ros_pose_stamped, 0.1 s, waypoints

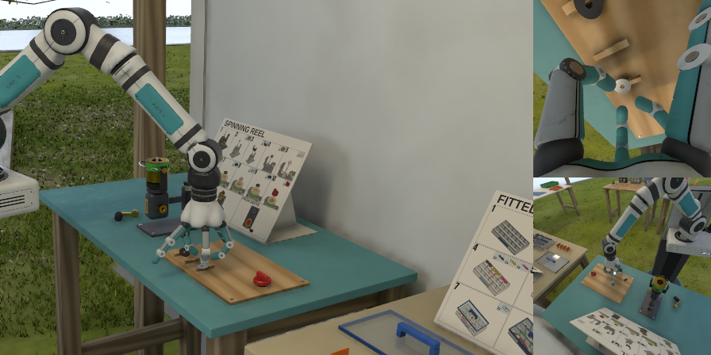R 383 -454 30, 0 0 -100, -1 -100 0, 37, tips 0 -27 132, 111 -36 131, 16 22 133, -16 21 133, -113 -36 129. Camera -685 -1595 655, 72 64 -26, 67 -74 4
pose: {position: {x: 0.3831, y: -0.4543, z: 0.0302}, orientation: {x: -1.000, y: 0.007, z: 0.001, w: 0.002}}
gripper: {position: 0.0372}
thumb: {thumb_x: 0.0000, thumb_y: -0.0266, thumb_z: 0.1324}
index: {index_x: 0.1109, index_y: -0.0362, index_z: 0.1309}
middle: {middle_x: 0.0158, middle_y: 0.0217, middle_z: 0.1329}
ring: {ring_x: -0.0156, ring_y: 0.0213, ring_z: 0.1327}
little: {little_x: -0.1126, little_y: -0.0364, little_z: 0.1293}

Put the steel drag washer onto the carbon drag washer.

pose: {position: {x: 0.3841, y: -0.4558, z: 0.0067}, orientation: {x: -1.000, y: 0.006, z: 0.001, w: -0.002}}
thumb: {thumb_x: 0.0000, thumb_y: -0.0261, thumb_z: 0.1324}
index: {index_x: 0.1133, index_y: -0.0370, index_z: 0.1285}
middle: {middle_x: 0.0158, middle_y: 0.0218, middle_z: 0.1329}
ring: {ring_x: -0.0157, ring_y: 0.0214, ring_z: 0.1327}
little: {little_x: -0.1124, little_y: -0.0362, little_z: 0.1293}
